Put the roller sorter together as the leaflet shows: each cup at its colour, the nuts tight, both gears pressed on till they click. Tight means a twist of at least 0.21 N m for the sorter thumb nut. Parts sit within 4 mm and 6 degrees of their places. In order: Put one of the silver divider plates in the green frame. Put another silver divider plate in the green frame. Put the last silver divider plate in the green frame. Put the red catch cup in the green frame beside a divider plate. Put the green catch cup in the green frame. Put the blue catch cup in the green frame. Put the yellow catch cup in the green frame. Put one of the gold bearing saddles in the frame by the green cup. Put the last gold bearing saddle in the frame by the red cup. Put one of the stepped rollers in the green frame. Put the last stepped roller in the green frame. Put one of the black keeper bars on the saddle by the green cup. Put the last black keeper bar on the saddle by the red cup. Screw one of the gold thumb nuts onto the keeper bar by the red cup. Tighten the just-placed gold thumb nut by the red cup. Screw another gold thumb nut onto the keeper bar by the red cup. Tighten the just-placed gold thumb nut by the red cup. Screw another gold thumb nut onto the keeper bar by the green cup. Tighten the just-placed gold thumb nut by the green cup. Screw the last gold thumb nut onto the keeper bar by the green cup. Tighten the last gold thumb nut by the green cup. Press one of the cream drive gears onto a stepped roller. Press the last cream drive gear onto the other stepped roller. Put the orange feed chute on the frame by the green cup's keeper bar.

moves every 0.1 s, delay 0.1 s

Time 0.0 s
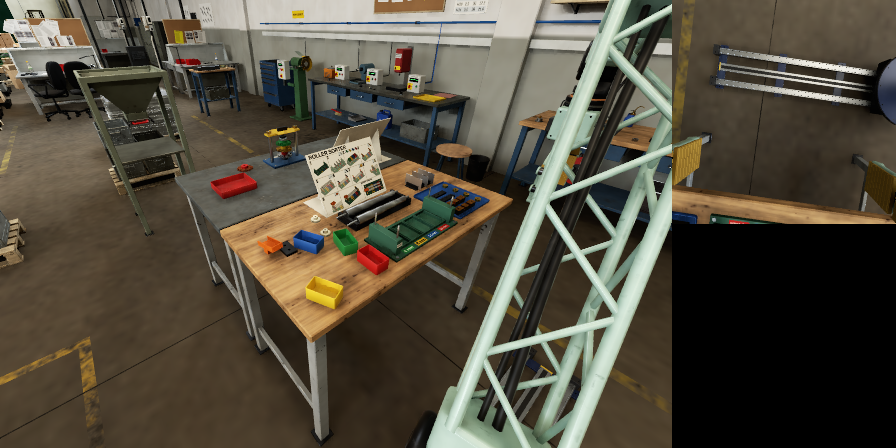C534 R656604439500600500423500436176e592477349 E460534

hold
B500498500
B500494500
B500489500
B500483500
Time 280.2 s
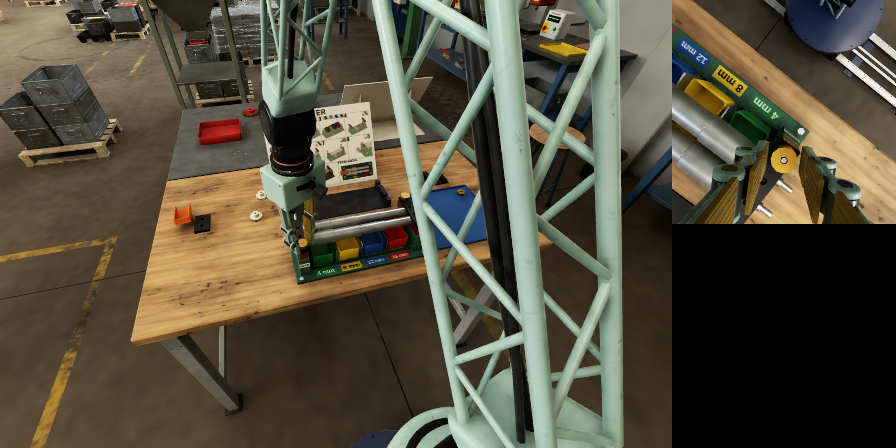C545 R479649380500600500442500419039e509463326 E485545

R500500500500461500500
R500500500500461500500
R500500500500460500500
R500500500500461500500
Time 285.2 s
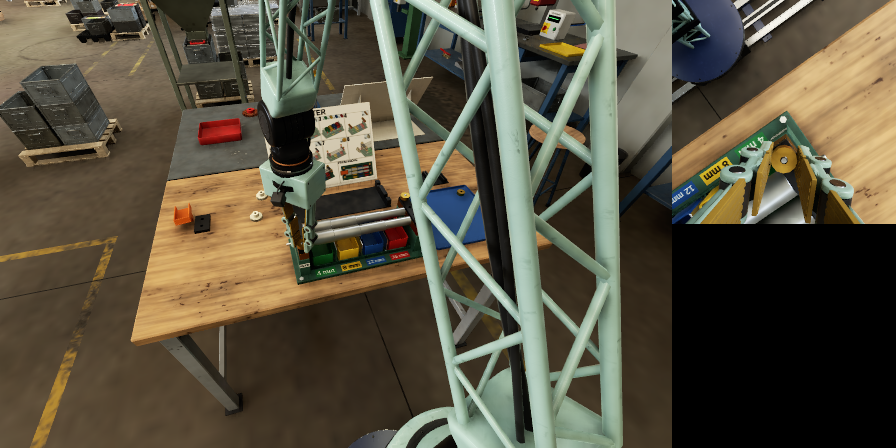C545 R479649380500600500420500560028e509463327 E485545

R500500500500540500500
R500500500500540500500
R500500500500540500500
R500500500500539500500
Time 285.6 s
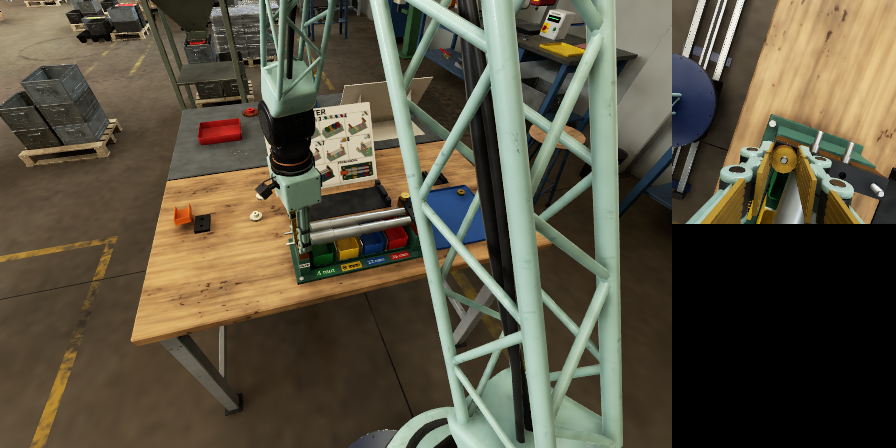C545 R479649380500600500470500595028e509463327 E485545

R500500500500539500500
R500500500500540500500
R500500500500540500500
R500500500500540500500
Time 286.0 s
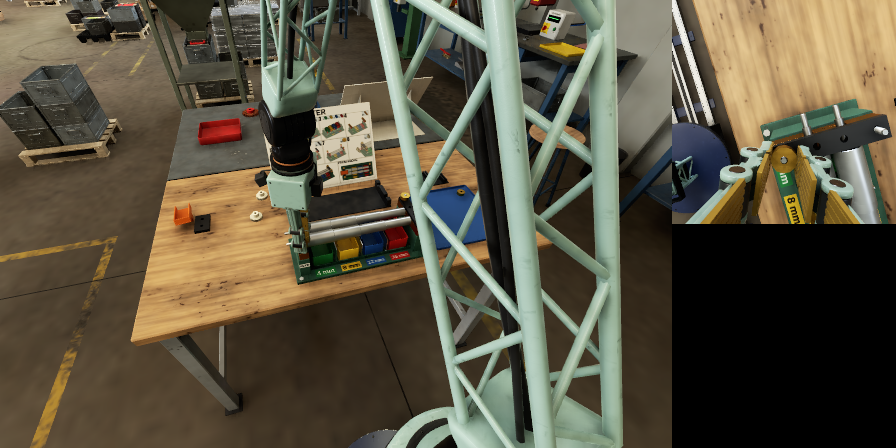C545 R479649380500600499531500595028e509463327 E485545

R500500500500538500510
R500500500500529500500
R500500500500517500500
R500500500500499500500
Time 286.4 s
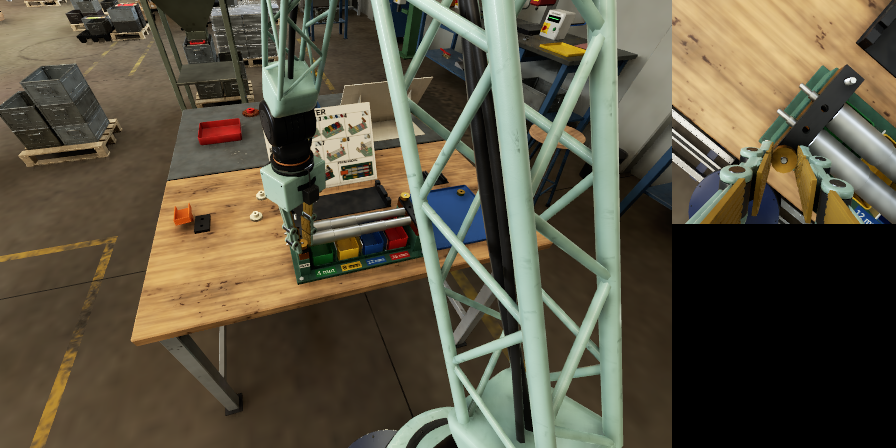C545 R479649380500600500573501569037e509463327 E485545

R500500500500482500500
R500500500500471500500
R500500500500464500500
R500500500500461500500
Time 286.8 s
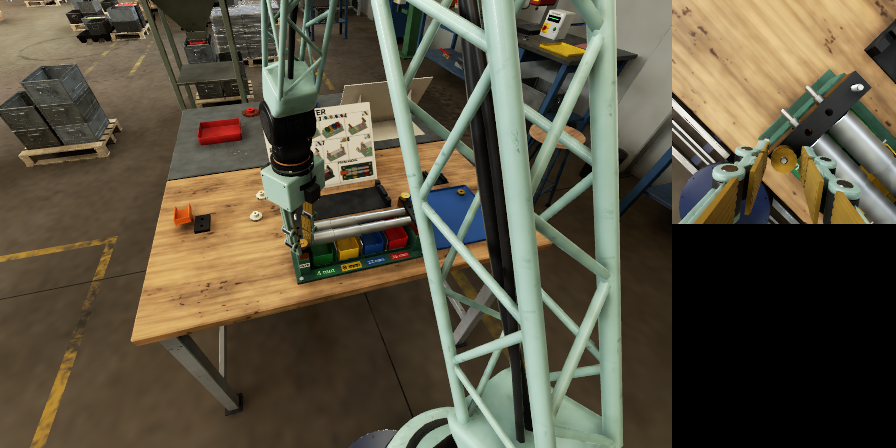C545 R479649380500600499555501583039e509463327 E485545

R500500500500462500500
R500500500500462500500
R500500500500461500500
R500500500500461500500
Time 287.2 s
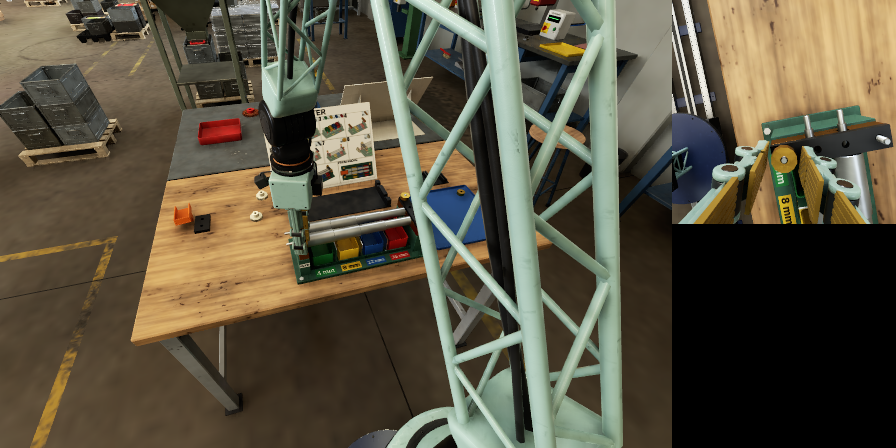C545 R479649380500600500491500600039e509463327 E485545

R500500500500462500500
R500500500500462500500
R500500500500462500500
R500500500500462500500
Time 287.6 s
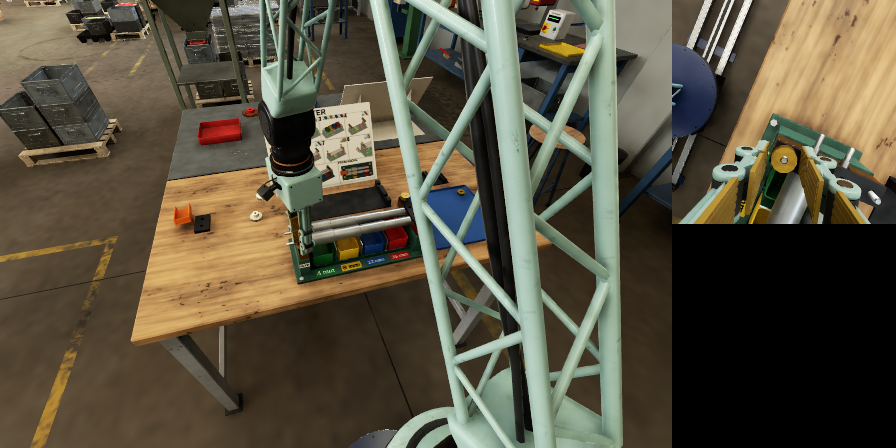C545 R480649380500600500436500577039e509463327 E485545

R500500500500462500500
R500500500500462500500
R500500500500462500500
R500500500500462500500
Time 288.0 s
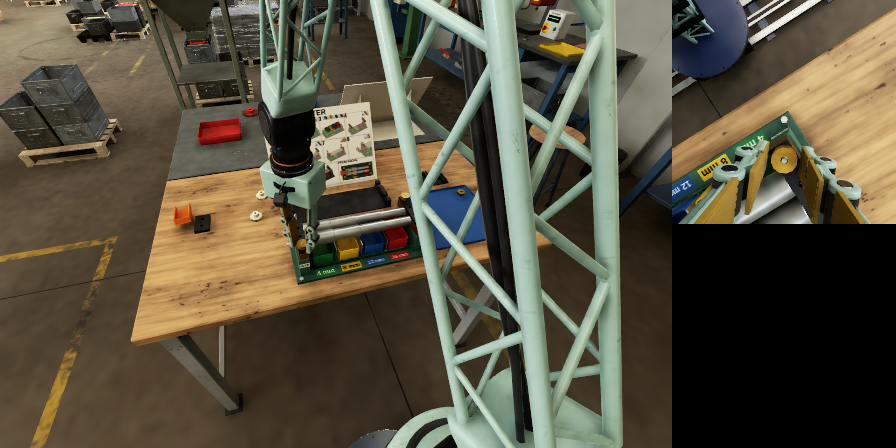C545 R479649380500600500406500535039e509463327 E485545

R500500500500462500500
R500500500500462500500
R500500500500462500500
R500500500500462500500
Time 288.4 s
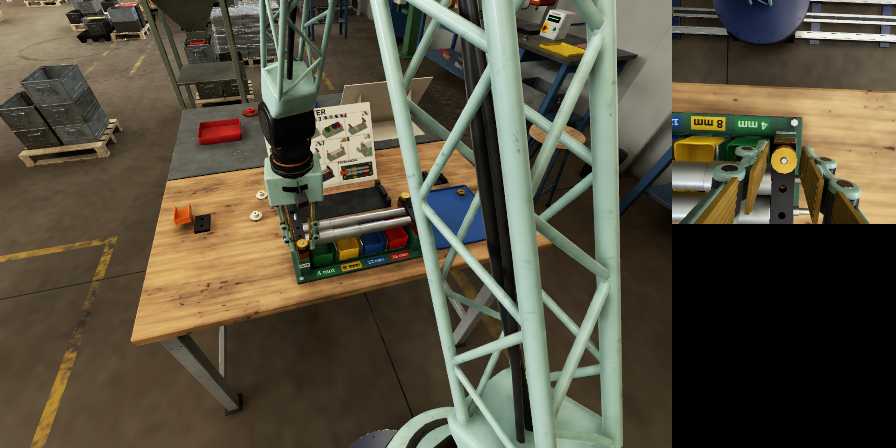C545 R479649380500600500405500469039e509463327 E485545

R500499500500461500500
R500500500500462500500
R500500500500462500500
R500500500500462500500
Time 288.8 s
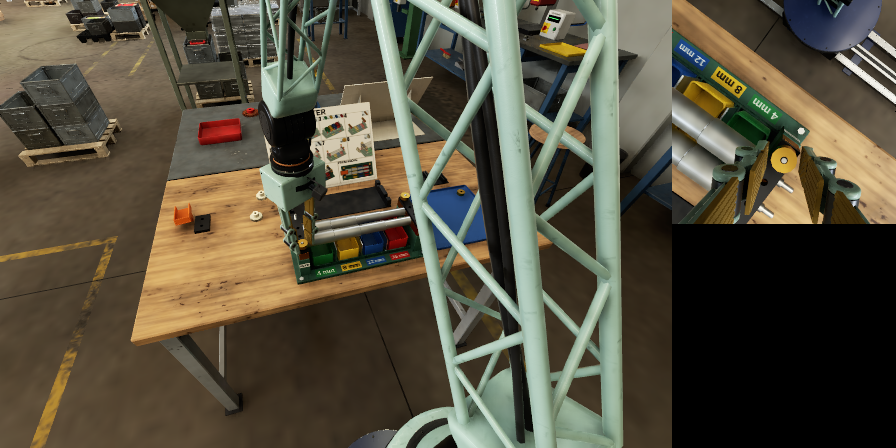C545 R479649380500600500433500426039e509463327 E485545

R500500500500462500500
R500500500500462500500
R500500500500463500461
R500500500500471500500
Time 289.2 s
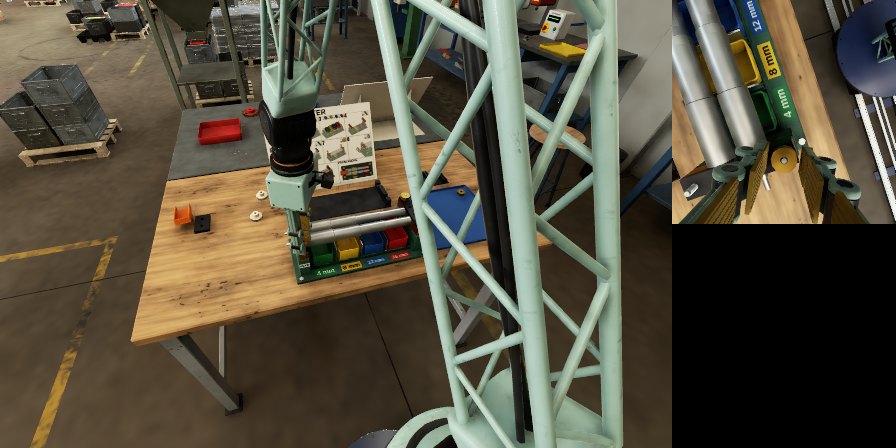C545 R479649380500600500494500400039e509463327 E485545

R500500500500482500500
R500500500500492500500
R500500500500497500500
hold
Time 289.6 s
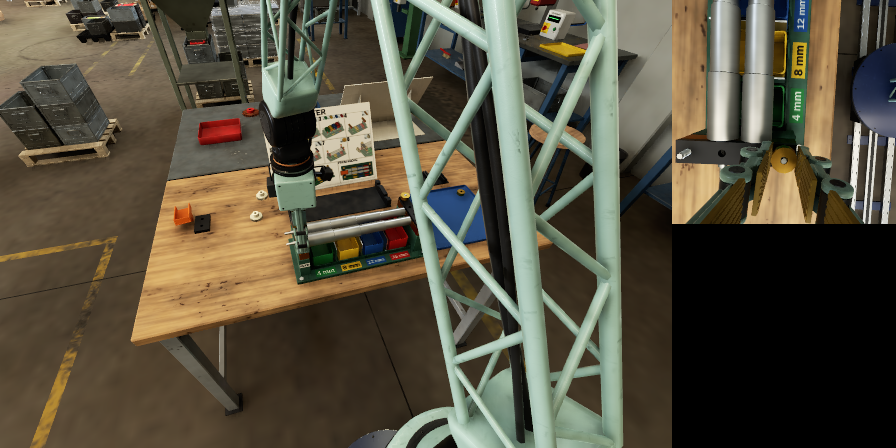C545 R479649380500600500517500402029e509463327 E485545

hold
hold
hold
R500500500500510500500
R500500500500521500500
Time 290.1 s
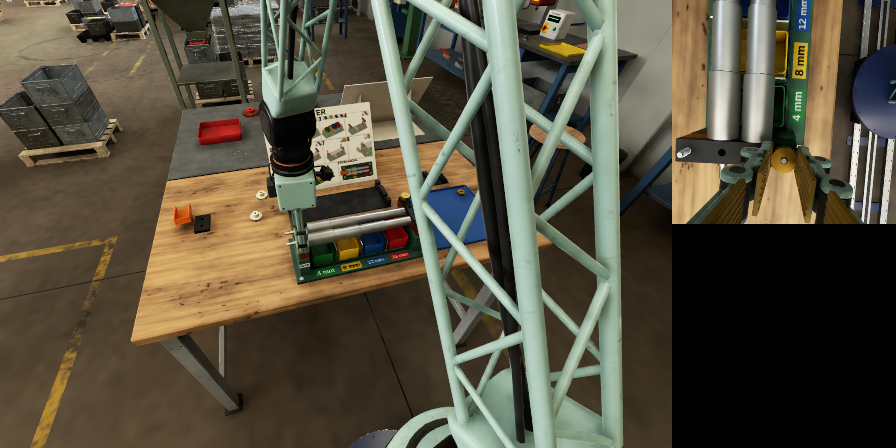C545 R479649380500600500512500401028e509463327 E485545

R500500500500529500500
R500500500500534500500
R500500500500536500500
R500500500500535500500
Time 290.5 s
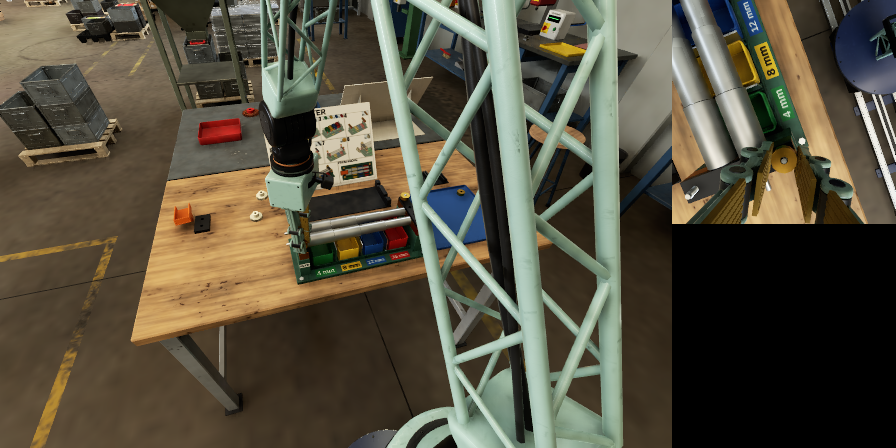C545 R479649380500600500463500407028e509463327 E485545

R500500500500535500500
R500500500500536500500
R500500500500536500500
R500500500500535500500
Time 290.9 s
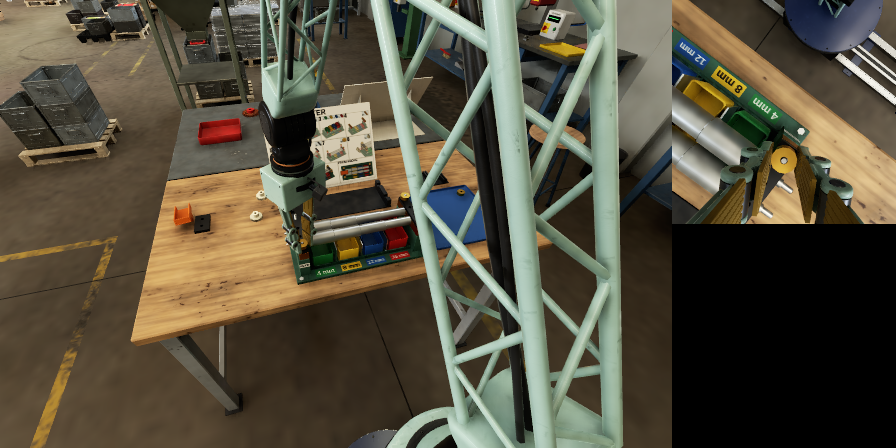C545 R479649380500600500424500435028e509463327 E485545

R500500500500535500500
R500500500500534500500
R500500500500527500500
R500500500500520500500
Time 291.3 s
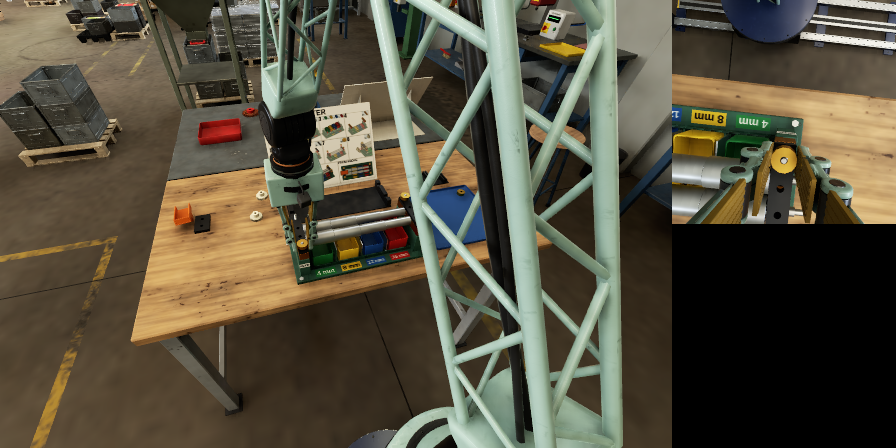C545 R479649380500600500401500485028e509463327 E485545

R500500500500517500500
R500500500500518500500
R500500500500519500500
R500500500500518500500
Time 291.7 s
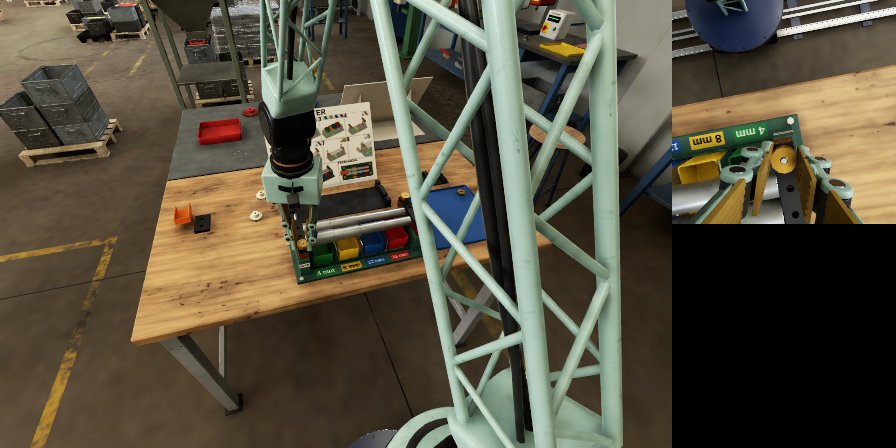C545 R479649380500600500401500514028e509463327 E485545

R500500500500518500500
R500500500500519500500
R500500500500519500500
R500500500500519500500
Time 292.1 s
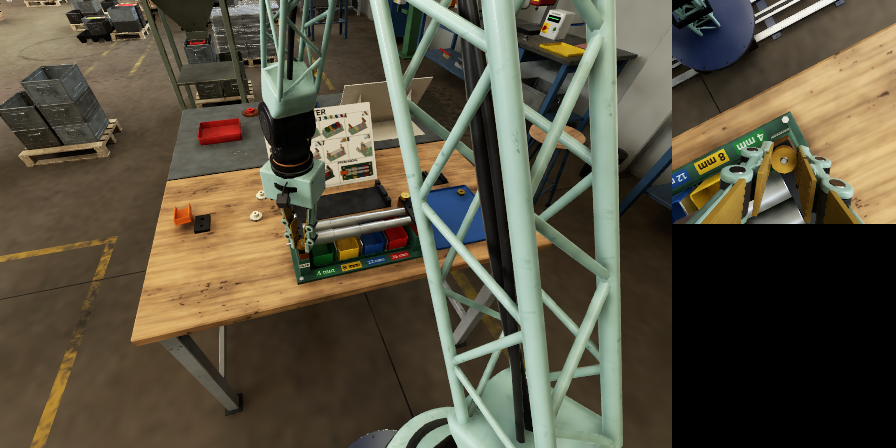C545 R479649380500600500409500541028e509463327 E485545

R500500500500519500500
R500500500500519500500
R500500500500514500500
R500500500500509500500
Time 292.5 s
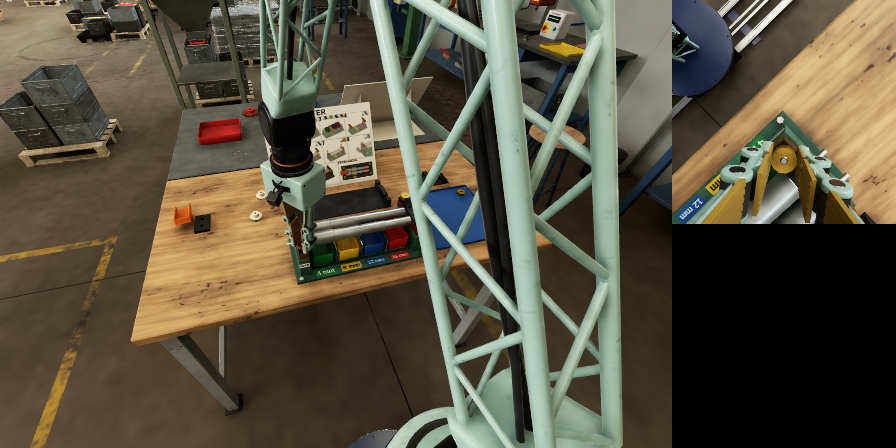C545 R479649380500600500421500561028e509463327 E485545

R500500500500499500500
hold
hold
hold
